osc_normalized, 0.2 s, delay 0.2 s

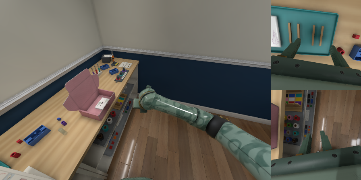R 489 -46 120, 46 11 -88, 0 -99 -12, 26. L 185 702 91, 6 11 -99, 89 -46 1, 83. Base. Head -2 43. Camera 144 -2 592, 73 -3 -68, -3 -100 0

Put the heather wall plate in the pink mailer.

[0.000, 0.000, 0.000, 0.000, 0.000, 0.000, 0.53, -0.337, 0.130, -0.007, 0.000, 0.010, 0.074, -0.51, 0.000, 0.000, 0.000, 0.000, 0.000]
